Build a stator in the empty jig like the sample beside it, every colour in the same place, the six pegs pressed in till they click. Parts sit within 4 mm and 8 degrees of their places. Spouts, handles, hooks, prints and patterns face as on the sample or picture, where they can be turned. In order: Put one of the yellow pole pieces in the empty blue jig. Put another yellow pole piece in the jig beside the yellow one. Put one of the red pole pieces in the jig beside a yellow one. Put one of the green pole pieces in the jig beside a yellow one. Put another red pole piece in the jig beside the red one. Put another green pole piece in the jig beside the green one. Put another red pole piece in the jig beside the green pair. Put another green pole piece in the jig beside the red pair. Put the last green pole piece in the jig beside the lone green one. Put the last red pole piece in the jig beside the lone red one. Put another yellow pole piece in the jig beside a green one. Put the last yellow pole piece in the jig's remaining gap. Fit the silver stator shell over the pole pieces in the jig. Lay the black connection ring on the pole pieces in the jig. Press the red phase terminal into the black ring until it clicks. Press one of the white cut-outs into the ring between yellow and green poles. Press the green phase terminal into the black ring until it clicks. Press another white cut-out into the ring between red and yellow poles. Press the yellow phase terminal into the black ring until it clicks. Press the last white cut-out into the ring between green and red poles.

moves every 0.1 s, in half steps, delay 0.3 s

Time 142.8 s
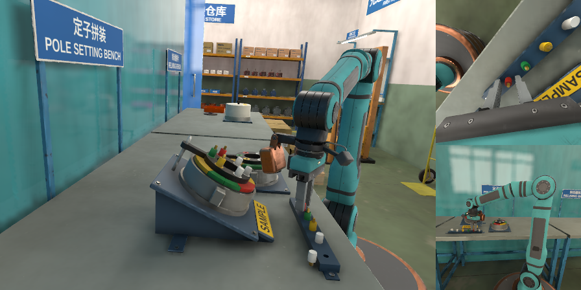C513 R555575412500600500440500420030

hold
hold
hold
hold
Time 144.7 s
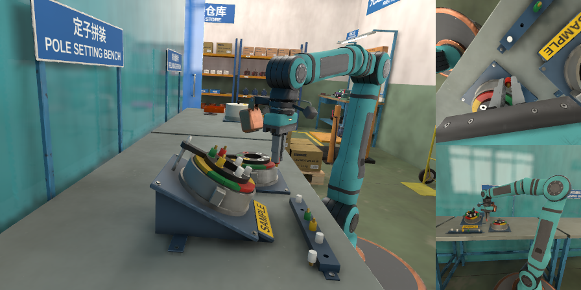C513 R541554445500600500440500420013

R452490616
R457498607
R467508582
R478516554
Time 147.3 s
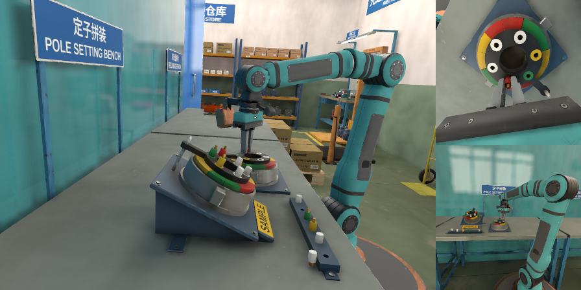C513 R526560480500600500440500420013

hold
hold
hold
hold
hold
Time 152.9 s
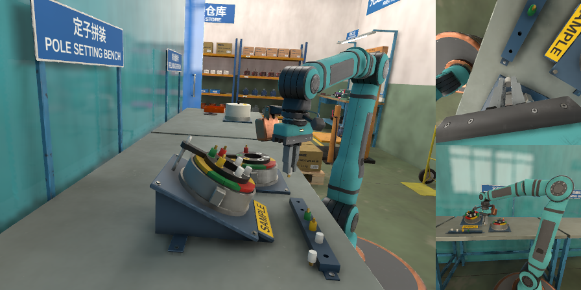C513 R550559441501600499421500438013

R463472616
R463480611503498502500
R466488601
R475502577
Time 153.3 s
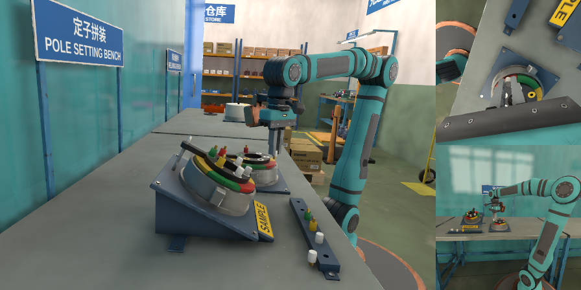C513 R543553461501600499421500438013

R484512549502500501500
R493514525
hold
hold
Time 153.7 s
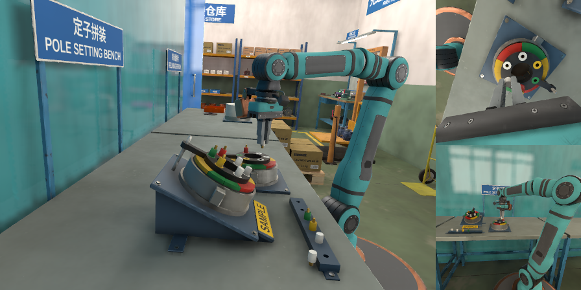C513 R538551477500600500422500438013

hold
R503506500
R502514501
R502520501
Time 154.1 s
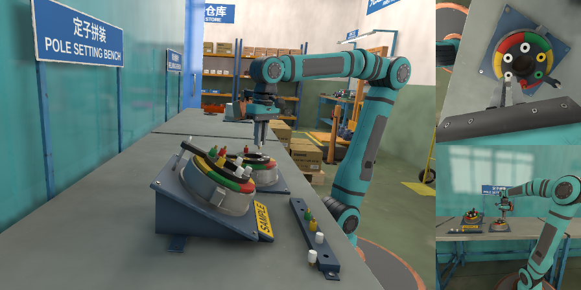C513 R537553480500600500422500438013

R502522501498500499500
R503522500
R501524498
R501528498
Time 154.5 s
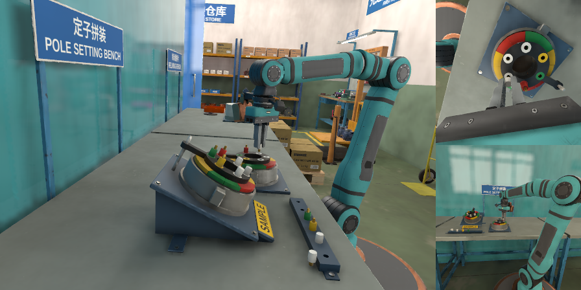C513 R537556480500600500422500438013

R500532500
R500532500
hold
R500512500
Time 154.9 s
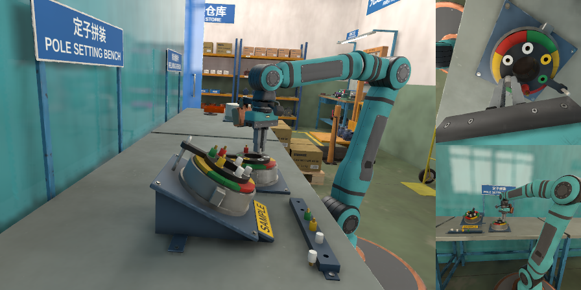C513 R537559480500600500422500438013

R502502501
R502500501
hold
hold
R501500498503500500515
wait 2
R503500500500502500500
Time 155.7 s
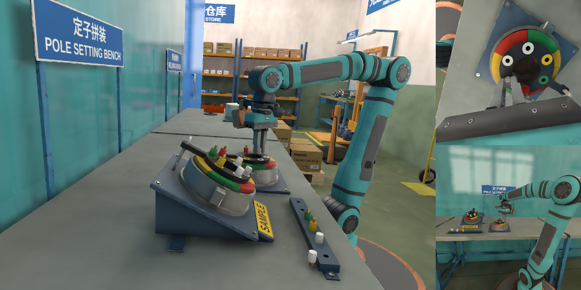C513 R536560480501600499422500438013

hold
hold
hold
hold
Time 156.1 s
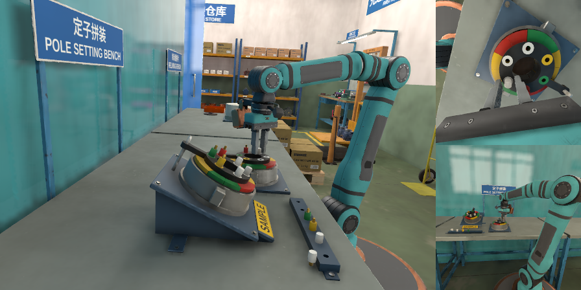C513 R536560480501600500422501438028

R501478498
R502458494
R507444475
R514446450500502500500
R522462413500506500500
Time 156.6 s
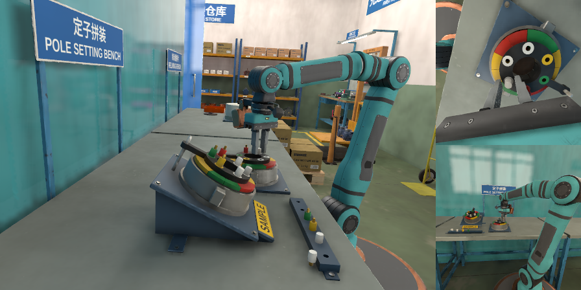C513 R536560480501600500421501438028

R529480385500510500500
R532500369500512500500
R534512363500514500500
R534520362498514499500
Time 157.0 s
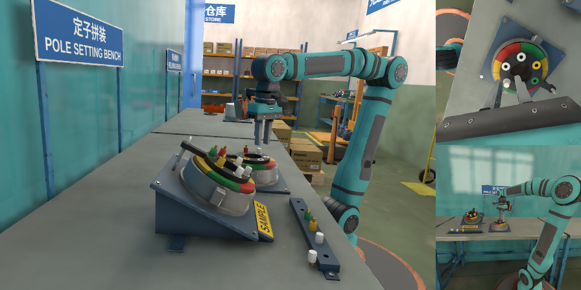C513 R539550470500600500420501440028

R534524364497512501500
R535528365497512501500
R534530366498512499500
R535530364498514499500
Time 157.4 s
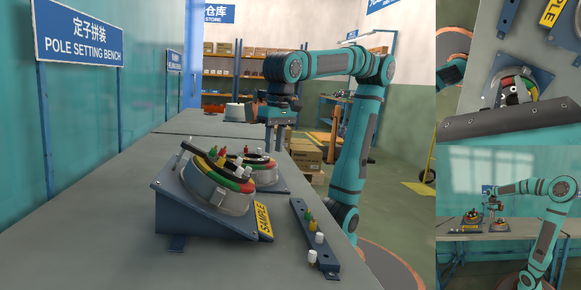C513 R543552449500600501416501446028

R533532367498514499500
R534534371498514499500
R530534381498512499500
R524530405498510499500
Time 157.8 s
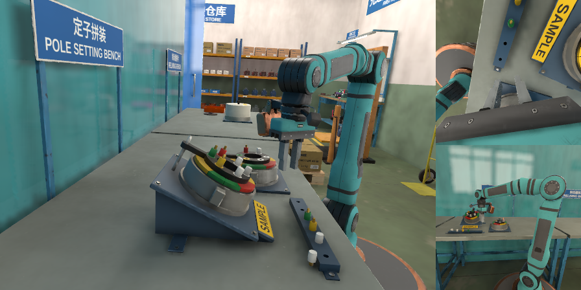C513 R550558423500600501412500453028

R518524433
R511514466
hold
hold
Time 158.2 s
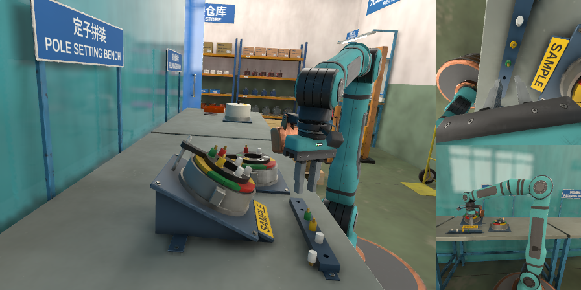C513 R554564403500600501409500459028

hold
R501514503499502502500
R501528503
R501540503
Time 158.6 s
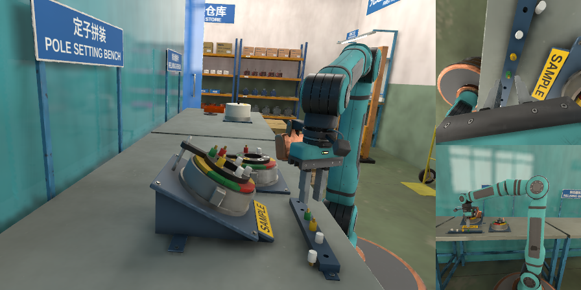C513 R555565400500600500408500460028

R502542501
R502536501
R504526502
hold
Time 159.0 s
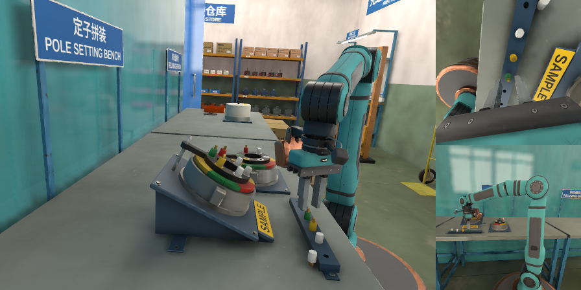C513 R555570400500600500408500461028

hold
R502498501
hold
hold
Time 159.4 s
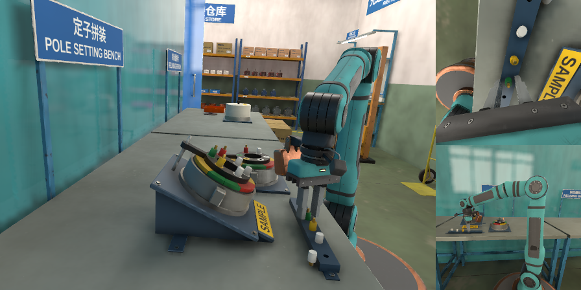C513 R555575400500600500408500461028

R502498501500500500472
hold
hold
hold
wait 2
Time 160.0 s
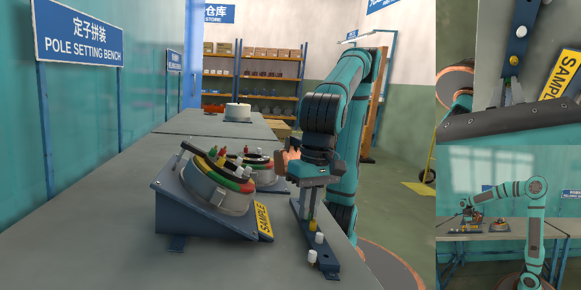C513 R555575400500600500408500461013

R503480503
R499464508
R489448530
R474446556
R461448586
R451452603
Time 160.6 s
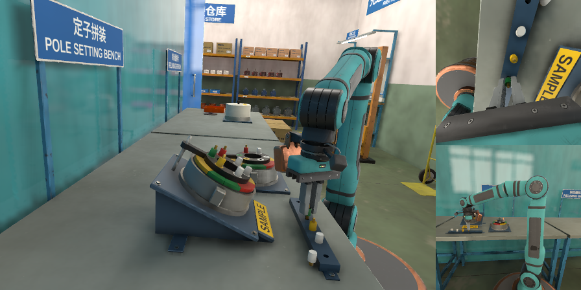C513 R555571401500600500408500461013

R449458615
R445460618
R445464618
R444464620
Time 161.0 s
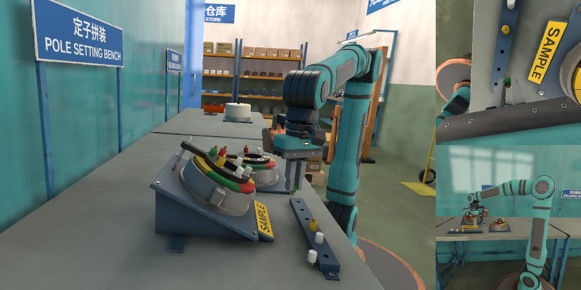C513 R547563415500600499408500461013

R444468620
R444468620
R444472620
R444474620
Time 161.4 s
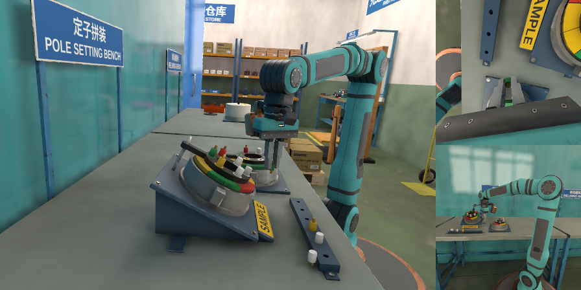C513 R536556439500600499408500461013

R445480618
R448488611
R459500585
R473510558
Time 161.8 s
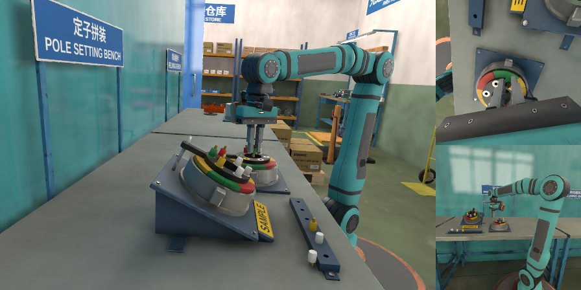C513 R526552459500600499408500461013

R487510529
hold
hold
hold
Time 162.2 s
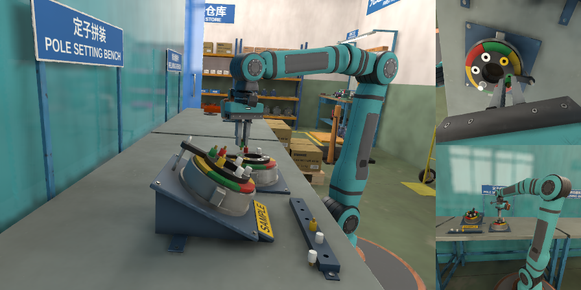C513 R521552471500600500408500461013

R502506501502500501500
R500514500
R500522500
R503522499
R503522499
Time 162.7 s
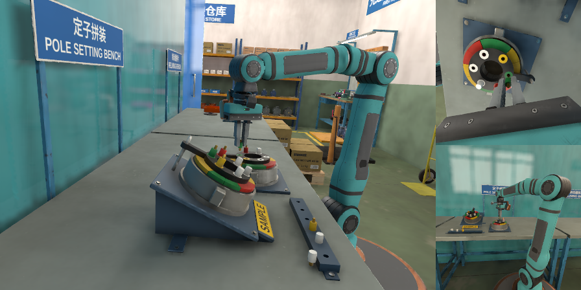C513 R520554472500600501408500461013

R503522497
R503528499
R503532499
R503530499
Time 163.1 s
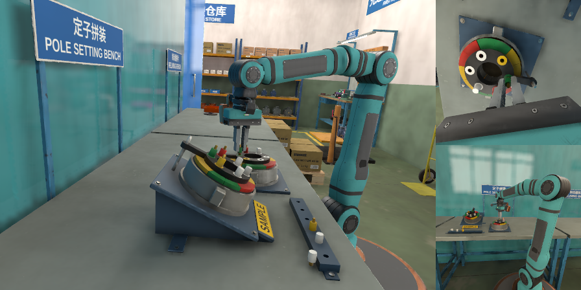C513 R520558471500600501408500461013

hold
R503514499
R503502499
R503500499
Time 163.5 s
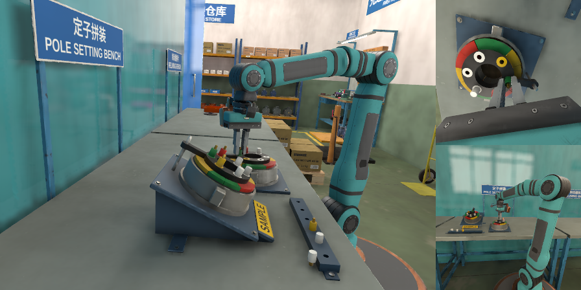C513 R520560471499600501408499461015

hold
hold
R503498499
hold
hold
R502498501
R502498501500500500515
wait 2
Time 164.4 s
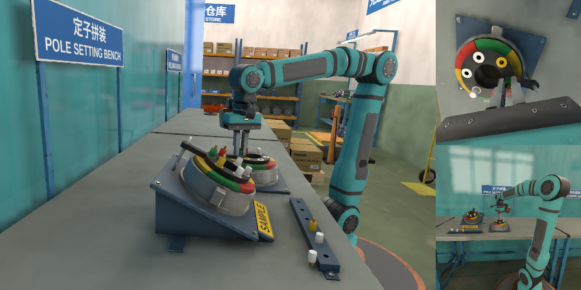C513 R520560471500600501408500461013

hold
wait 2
R502478501
R503458499
R508442486
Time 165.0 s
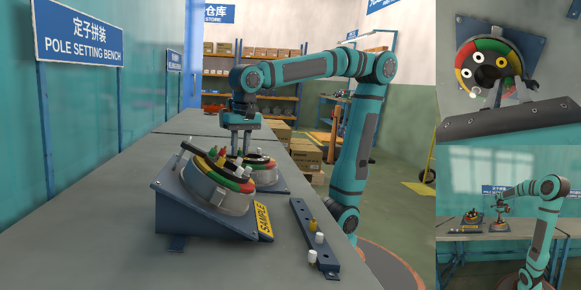C513 R520560471500600501408500461028

R516440468
R526452435500502500500
R536470405500506500500
R544490382500508500500
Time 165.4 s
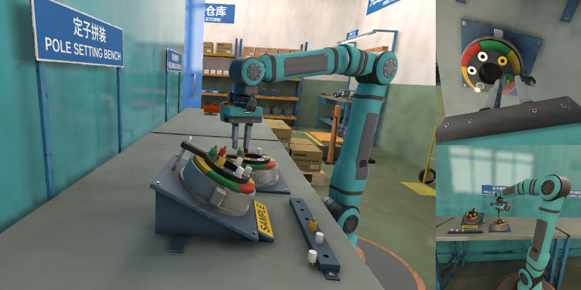C513 R521552469499600501408500461028

R547502375500510500500
R548512373498510499500
R548516373498512499500
R548522373498512499500
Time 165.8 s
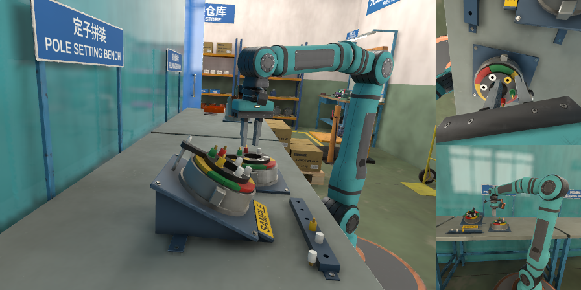C513 R527549450499600502407500465028

R550524373498510499500
R548526375498510499500
R548526375498510499500
R549528375498510499500
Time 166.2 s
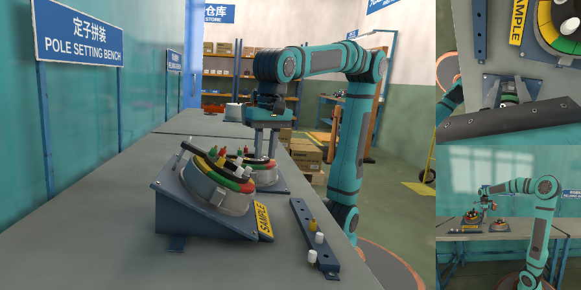C513 R535553428499600502404500471028

R549528374498510499500
R546530376498510500500
R546530375498510500500
R545532381498510500500
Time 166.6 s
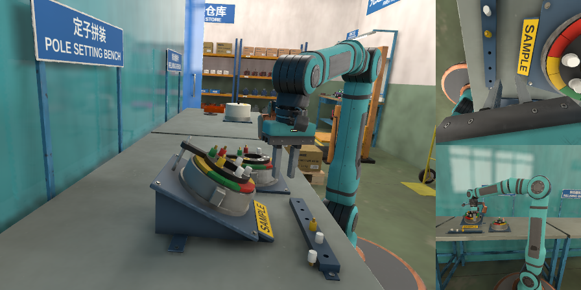C513 R543557406499600502403500477028

R543530388498510500500
R535528413498508500500
R525524439498506500500
R513514470
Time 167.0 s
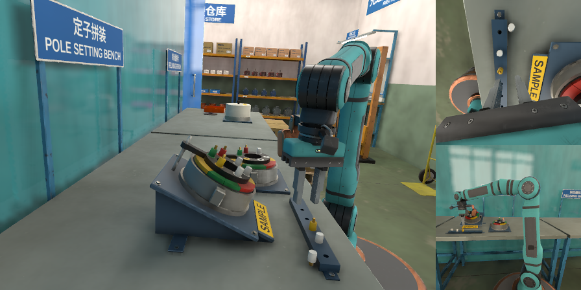C513 R550562387499600501402499482028

R506506487
hold
hold
hold
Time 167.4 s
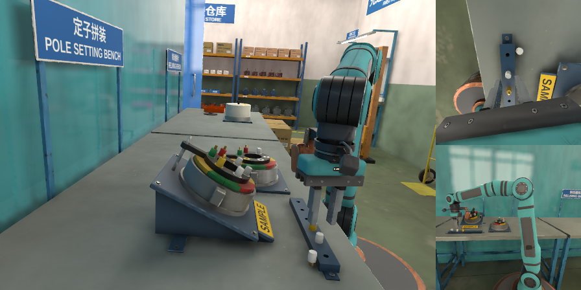C513 R554566377499600501401499485028

R502510502
R502522502498500500500
R502534502
R502536502
R502530502
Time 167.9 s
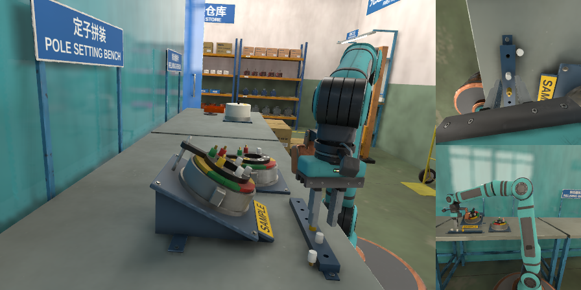C513 R554568377500600500401500485028

R502520500
R502510500
hold
hold
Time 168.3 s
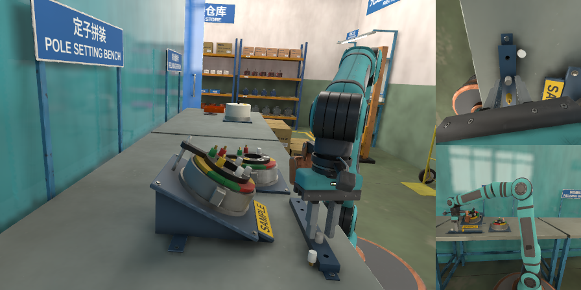C513 R554574377500600500401500485028

hold
R504498503500500500472
hold
hold
hold
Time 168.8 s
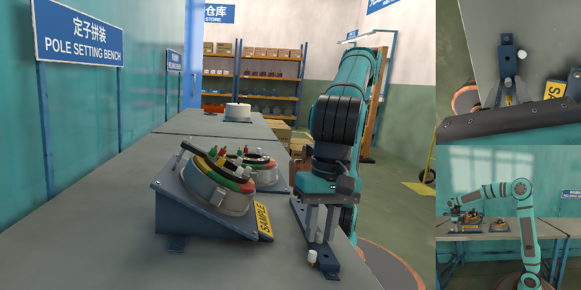C513 R554575377500600500401500485028

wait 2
R502476500
R501454506
R498428528
R496420556
